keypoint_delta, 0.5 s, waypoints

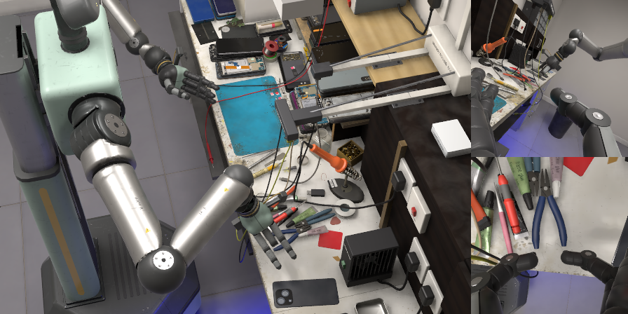R 55 1594 1044, 35 93 9, 42 -7 -91, 26, tips 0 -23 129, 23 101 130, 0 21 131, -23 101 130. L -166 1504 1466, 48 -17 -86, -84 -38 -40, 67, tips 0 10 145, 23 -85 142, 0 -74 147, -23 -85 142. Camera 1642, -2 77 63, 100 2 0

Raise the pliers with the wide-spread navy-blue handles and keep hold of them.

R501536522498500505502500497t500500500i500502499m500500500r500502499 L500500500504502502497498498t500500500i500500500r500500500
